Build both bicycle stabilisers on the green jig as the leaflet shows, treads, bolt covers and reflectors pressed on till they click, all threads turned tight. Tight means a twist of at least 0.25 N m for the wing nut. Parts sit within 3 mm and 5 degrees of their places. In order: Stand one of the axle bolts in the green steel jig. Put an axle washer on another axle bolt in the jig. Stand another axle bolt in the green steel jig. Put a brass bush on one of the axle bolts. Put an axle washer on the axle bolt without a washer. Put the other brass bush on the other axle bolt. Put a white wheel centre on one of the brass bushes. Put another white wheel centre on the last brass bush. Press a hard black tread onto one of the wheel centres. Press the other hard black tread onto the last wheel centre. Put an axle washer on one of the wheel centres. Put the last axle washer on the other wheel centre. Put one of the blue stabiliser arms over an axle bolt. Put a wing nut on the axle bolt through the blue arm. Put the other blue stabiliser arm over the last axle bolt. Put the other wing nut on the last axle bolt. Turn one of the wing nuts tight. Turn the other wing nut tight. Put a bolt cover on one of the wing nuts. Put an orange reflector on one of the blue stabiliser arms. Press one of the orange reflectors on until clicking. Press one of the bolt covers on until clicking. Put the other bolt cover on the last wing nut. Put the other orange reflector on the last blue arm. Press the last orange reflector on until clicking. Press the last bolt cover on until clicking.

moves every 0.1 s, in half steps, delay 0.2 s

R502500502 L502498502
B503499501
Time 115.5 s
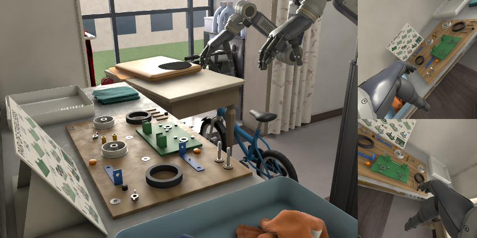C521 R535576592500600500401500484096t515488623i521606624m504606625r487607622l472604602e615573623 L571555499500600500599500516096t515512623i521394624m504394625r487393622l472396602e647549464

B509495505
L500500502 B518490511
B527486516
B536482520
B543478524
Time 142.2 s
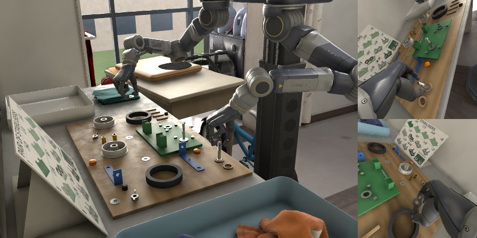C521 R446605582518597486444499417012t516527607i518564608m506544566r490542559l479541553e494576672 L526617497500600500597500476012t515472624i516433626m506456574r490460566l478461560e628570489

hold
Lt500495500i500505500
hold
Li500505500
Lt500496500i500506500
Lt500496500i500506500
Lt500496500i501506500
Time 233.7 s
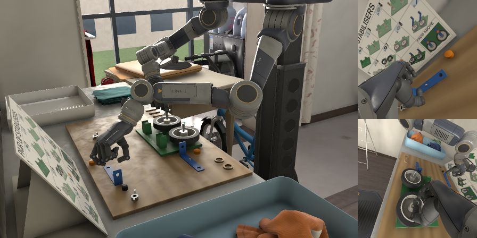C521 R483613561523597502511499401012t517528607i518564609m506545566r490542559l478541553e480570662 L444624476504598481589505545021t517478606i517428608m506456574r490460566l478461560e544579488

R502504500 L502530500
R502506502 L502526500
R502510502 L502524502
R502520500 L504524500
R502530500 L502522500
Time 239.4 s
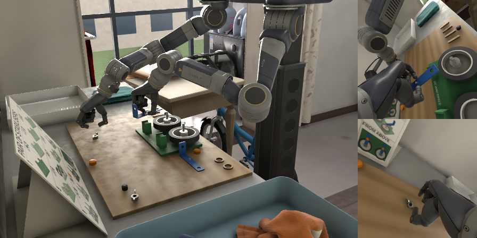C521 R414623549500600500404500472019t516523607i517571608m506544574r490540566l479539559e469568630 L465607541486598489568502426011t516471607i518436608m506455563r490457556l478458551e550580485

L516516540502522500500
L510514520500512500500
L504510508
L502506502
hold
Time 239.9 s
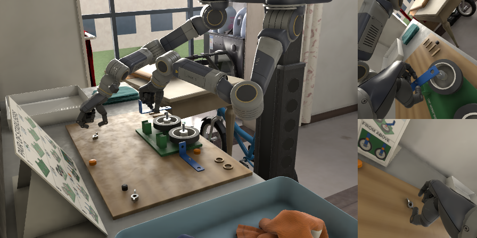C521 R414623549500600500404500472019t516523607i517571608m506544574r490540566l479539559e469568630 L470611554483598493545501410011t515471607i518435608m506455563r490457556l478458551e546579487

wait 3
Rt501500501i500501502
Rt501495508i498508510
Rt501483516i498521516
Rt500471515i499528513
Rt500471508i500522506
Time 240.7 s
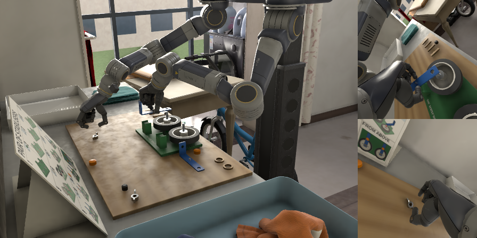C521 R414623549500600500404500472021t517522609i516573611m506544574r490540566l479539559e469568630 L470611554483598493545502411011t515471607i518435608m506455563r490457556l478458551e546579487

Rt499481501i501514500
Rt498492499
hold
Rt499499500
R504500500t499508501i499492502 L502500500502500500500
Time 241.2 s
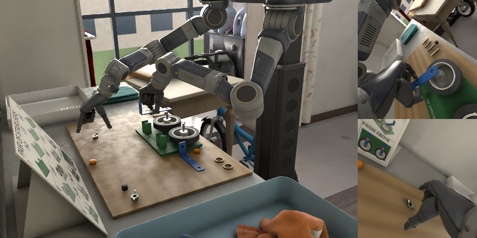C521 R414623549500600500404500472071t516488623i515606624m506544574r490540566l479539559e469568630 L470611554483598493545502411011t515471607i518435608m506455563r490457556l478458551e546579487

Rt500512501i500489501 L502504500506498500500
R502502500t500514501i500488501 L502506500506496500500
R502504500500500502500i500488500 L502506500
Rt500505499i500487500 L502506500
R502502502t500503498i500487500
R502502502t500509499i500488500
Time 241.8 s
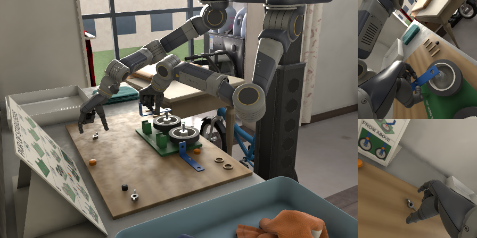C521 R414624549500600500404500472050t515503626i515592625m506544574r490540566l479539559e469568630 L470613555484599496546504411011t515471607i518435608m506455563r490457556l478458551e548581488

R502504502t500511500i500488500
R502504500t500512500i500495500
Rt500511500i500495500
R504502500t500509500i500497500
R504502500t500502500i500493499
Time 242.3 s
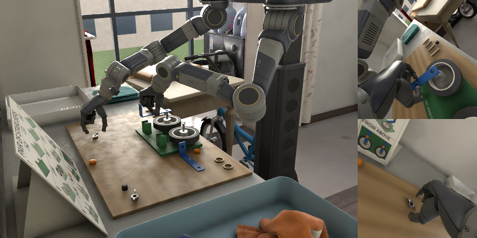C521 R414625549500600500404500472028t515516624i515573625m506544574r490540566l479539559e469569630 L469613555484599496546504411011t515471607i518435608m506455563r490457556l478458551e548581488

R502502500t500501500i500498500
R502502500t500503499i500496499
R502502500t500513498i501489498m500500498r500500498l500500498
R502502500t500503500i500498500m500500501r500500499l500500501
R502502500t500499501i500504501m500500501r500500501l500500501
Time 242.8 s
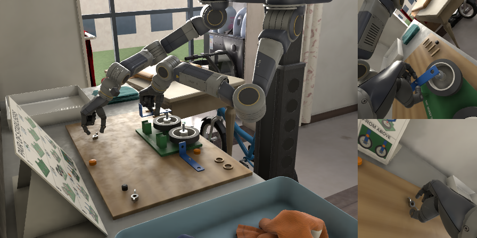C521 R414626549500600500404500472018t515522624i515568625m506544574r490540566l479539559e469569630 L469613555484599496546504411011t515471607i518435608m506455563r490457556l478458551e548581488

R504502500i499508501r500500501
R504502500
R502502502
R502506502
R502514502
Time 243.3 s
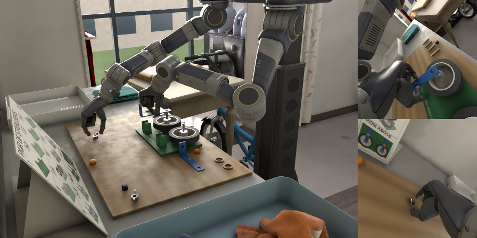C521 R414627549500600500404500472018t515524625i515570625m506544574r490540566l479539560e470570630 L469613555484599496546504411011t515471607i518435608m506455563r490457556l478458551e548581488

R502514500
R502508500
hold
hold
hold
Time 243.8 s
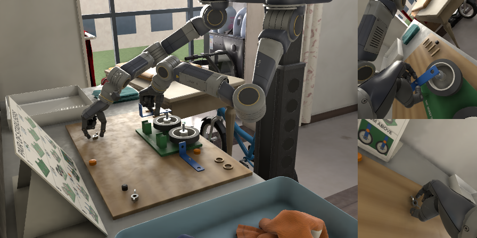C521 R414630549500600500404500472018t515524625i515570625m506544574r490540566l479539560e470571629 L469613554484599496546504411011t515471607i518435608m506455563r490457556l478458551e548581488

hold
L502500502502500502500
L502504502
L502508500t502487494
L502518500
L504528500
L504530500
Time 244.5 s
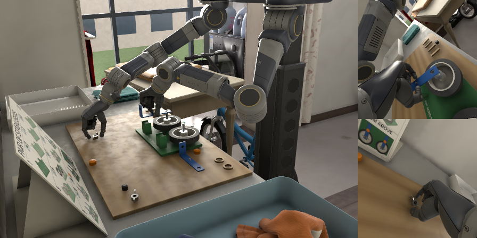C521 R414630549500600500404500472018t515524625i515570625m506544574r490540566l479539560e470571629 L469614555483598497546505411011t515471607i518435608m506455563r490457556l478458551e549582488

L502524500
L502514500
hold
hold
hold
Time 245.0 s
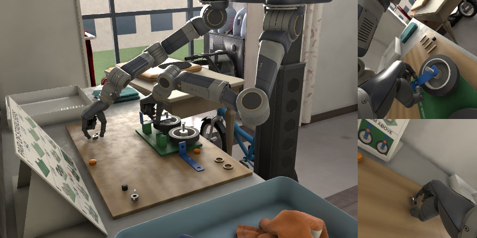C521 R414630549500600500404500472018t515524625i515570625m506544574r490540566l479539560e470571629 L470621554483598497546505411011t516471607i518436608m506455563r490457556l478458551e551585490

hold
Rt500507500i500496501 Lt501493497i501507497
Lt500499500i500501500
Ri500495500 Lt500501500i500499500
Rt500505500i500492500 Lt500503500i500497500
Rt500505500 Lt499505501i499495500
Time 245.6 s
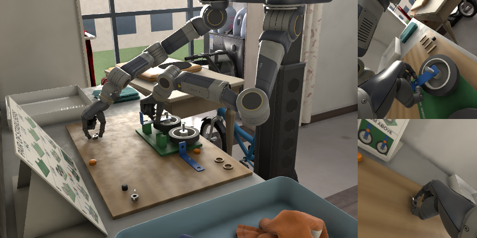C521 R414630549500600500404500472010t515530625i515567626m506544574r490540566l479539560e470571629 L470621555483598497546505411011t516471607i517435608m506455563r490457556l478458551e551585490

Rt500505500i501494500 Lt500507501i499493500m500501504r500500503l501502502
Rt500502499i501495499 Lt500505500m500502507r500501504l500501503
Rt500507498i501490497m500500498r500500499l500500499 Lt501502499m500501509r501503505l501502506
Rt501513496i502485495m500500497r500500497l501500497 Lr500502505l500501503
Rt501516495i502485495m500500497 Lt501500499m500499504r500500504l501502503
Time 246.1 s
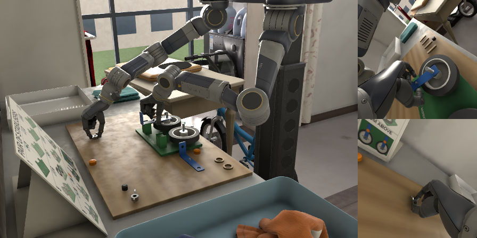C521 R414630549500600500404500472006t515532625i516562626m506544574r490540566l479539560e470571629 L470621555483598497546505411021t516478607i517428608m506457568r490458559l478459553e551585490

Rt502517495i503484495m500500497r500500497 L502490502r500499504l501501503
Rm500500497r500500497l501500497 L502472502m500500502r500500502
R504490502500496500500m500500497 L508462490500508500500r500500502
R510474508500484500500t502516495m500500497r500500497 L520464466500526500500r500501501l500500501
R518464516500468500500m500500497r500500497l500500498e494484546 L536472442498544500500
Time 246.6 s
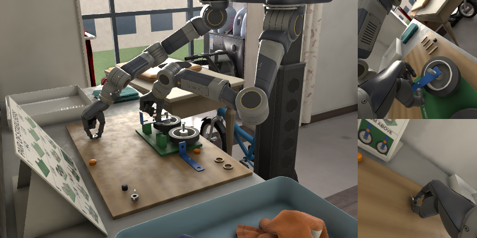C521 R414630549500600500404500472005t515533625i516561626m506544570r490540562l479539556e470571629 L470617555483598497545505411021t517478606i517428608m506456574r490459565l479461559e550584489

R530462524500448500500e499482568 L545482424498558500500
R538464532500432500500m500500497r500501497l500501498e505484576 L551490414500568500500
R542468534500426500500e509482572 L551494412502572500500
R542470534500426500500e508478562 L551498412502572500500
R540472534500426498500m500501498r499501499l500501499 L551504410500570500500
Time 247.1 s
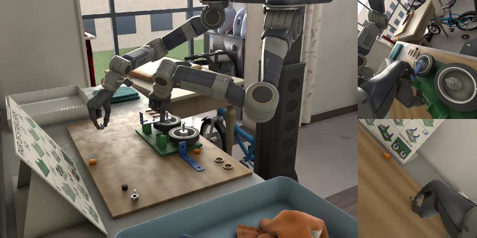C521 R421621555499600500426500433005t515533625i516561626m506544566r490540558l479540553e470568643 L480612536482598505498505400021t517478606i517428608m506457574r490460566l479461559e554578481

R540474534500424498500 L551510410500570500500
R542472534498424498500 L551514412500572500500e486462480
R542474534498424498500m500500499r500502499l500501499 L551518414500570500500e486446472
R540476534500424498500 L549526416498566500500e484432468
R542476534500426500500 L541530428498556498500e484434474
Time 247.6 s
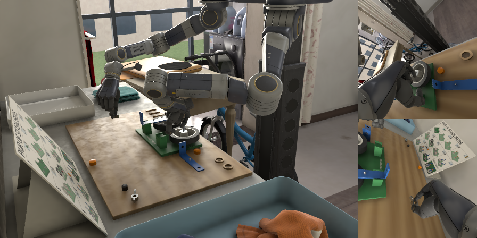C521 R432614564500600500487500401005t515533625i516561626m506545563r490541557l478541552e473564656 L494614513488598516436505423021t517478606i517428608m506457574r490460566l479461559e554570475

R542478534500426500500 L530528450500540498500e484458488
R542478534502424498500 L518524472500524500500e490484498
R542480534502424498500 L510518488
R542480534500424498500 L504512496498504500500
R542480534500424498500t503516495 L502506498
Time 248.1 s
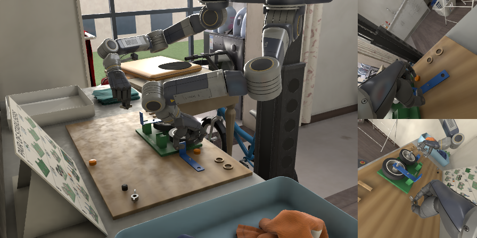C521 R443608573499600500554500416005t515533625i516561626m506545563r490543556l478542551e471560656 L502622499495598520412505453021t517478606i517428608m506457574r490460566l479461559e552558469

R542480534502426498500e480474474 L502502500
R542482534502426498500e482474476
R542482534502424500500e482466480
R542484532502424500500e476436482
R540486532502426500500e476414486
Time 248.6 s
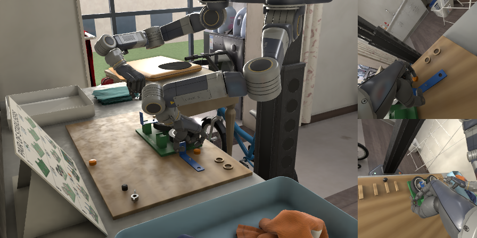C521 R454603582500600499596499471005t516533625i516561626m506545563r490543556l478542551e467555651 L502623498496598519412505454021t517478606i517428608m506457574r490460566l479461559e552558469

R540490534502428500500e480412482
R538492530502436498500e486426478
R528496524500450498500e492450482
R520502516500466500500e496482486
R512504510500480500500e498500492
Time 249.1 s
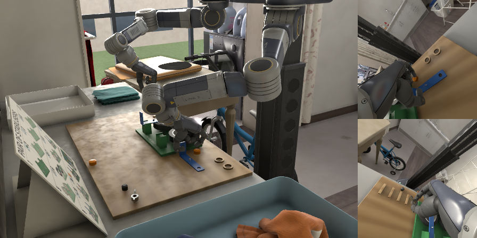C521 R464601591500600500593500536005t516533625i516561626m506545563r490543556l478542551e462535648 L503623498496598519412505454021t517478606i517428608m506457574r490460566l479461559e552558469

R506504506500490500500e498504492
R504504504500496500500e498504492
R504502502e498500494
R502500500500500500500
R502498500
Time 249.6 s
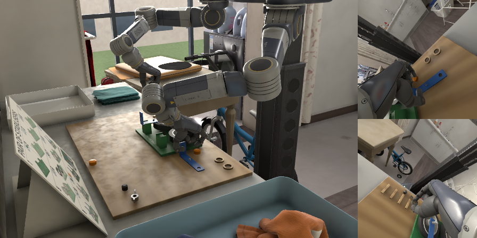C521 R466602592500600500587500549005t516533625i516561626m506545563r490543556l478542551e462532646 L502623498496598519412505454021t517478606i517428608m506457574r490460566l479461559e552558469

hold
hold
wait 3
L502514500
L502528500502500500500
L502530502
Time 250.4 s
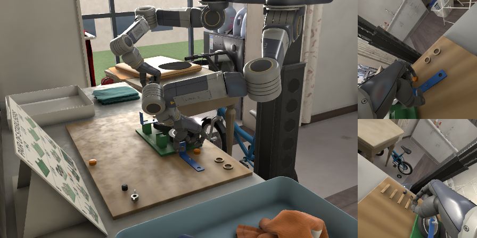C521 R466602592500600500587499549005t516533625i516561626m506545563r490543556l478542551e462532646 L502623498495598519412505454021t517478606i517428608m506457574r490460566l479461559e552558469

L502528502
L502528500
L502526500
L502524500e492502508
L502520502
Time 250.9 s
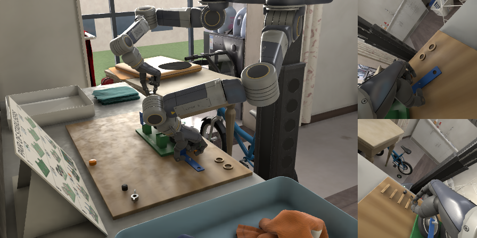C521 R466602592500600500587499549005t516533625i516561626m506545563r490543556l478542551e462532646 L503632498496598520412506454021t517478606i517428608m506457574r490460566l479461559e551562471

L500512502
hold
L502506502
Lt500501502i500501500
Lt501497501i501504500
Lt501492501i501508500
Lt500496500i500504499m500500499r500500499
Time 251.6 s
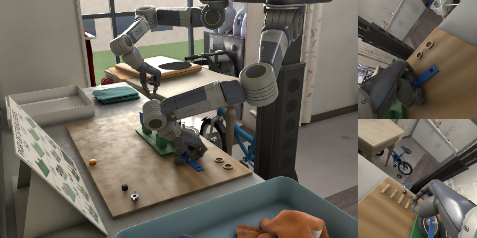C521 R466602592500600500587500549005t516533625i516561626m506545563r490543556l478542551e462532646 L502635498495598519412505454021t517478605i517427607m506457574r490460566l479461559e550563472

Lt501491498i501508497m500500497r500500497l501499498
Lt502488497i502509496
Lt501490498i501507497m500500497r500500497l501500497
Lt501492499i501506498m500500497r500500497l500500498
Lt501491499i501507498m500500497l500500498
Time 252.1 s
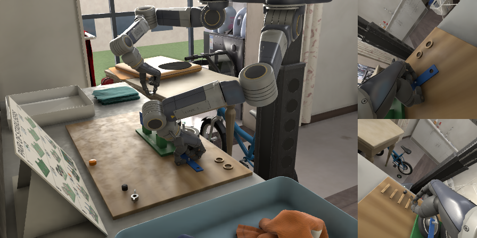C521 R466602592500600500587499549005t516533625i516561626m506545563r490543556l478542551e462532646 L502635498495598519412505454011t517473604i518435606m506457572r490460564l479461558e550563472

Lt501490498i501508497m500500497r500500497l500500498
L506502504t502489497i502510496m500500497r500500497l500499498
L506498504t502488496i502511495m500500497l500499498
L504492504m500500497r500499498l500499498
L504488502m500500497l500499498
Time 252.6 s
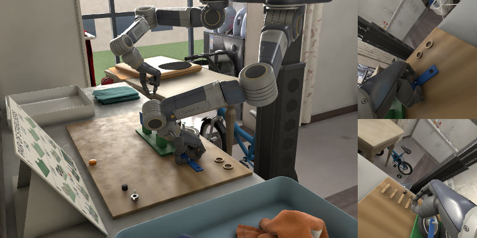C521 R466602592500600500587499549005t516533625i516561626m506545563r490543556l478542551e462532646 L502635498495598519412505454010t517471605i518435607m506456567r490460559l479460554e550563472

L502482502t500492496i501507497m500499498r500499498
L502478502t500495498i501504499m500499498l500499498
L502478500r499499499
R502500502t503516495 L502478500t500494497i501505498m500499499
L502476500t500492497i501507497r499498499
